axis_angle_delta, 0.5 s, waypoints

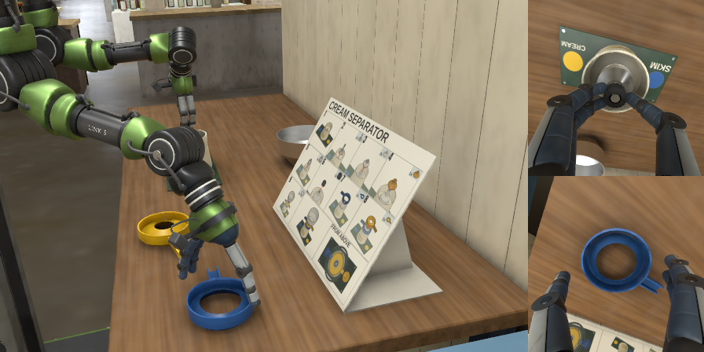R 369 -511 60, 0 1 -100, -58 81 0, 126, tips 0 -76 145, 12 74 147, -12 74 146. L 437 177 145, 1 0 -100, -5 100 0, 24, tips 0 22 145, 12 -21 147, -12 -19 146. Base. Camera 245 -1206 545, 27 88 -39, 95 -31 -4

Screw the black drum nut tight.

right position: -0.1 0.0 0.1; rotation: 0.02 0.21 0.98 0.8; thumb: 0.0 0.1 0.0; index: 0.0 -0.1 -0.1; middle: 0.0 0.0 0.0
left position: -0.1 -0.1 0.0; rotation: 0.00 0.00 -1.00 66.5; gripper: 0.9; thumb: 0.0 -1.0 -0.3; index: 0.0 0.9 -0.3; middle: 0.0 0.7 -0.2
base: 0.0 0.0 0.0
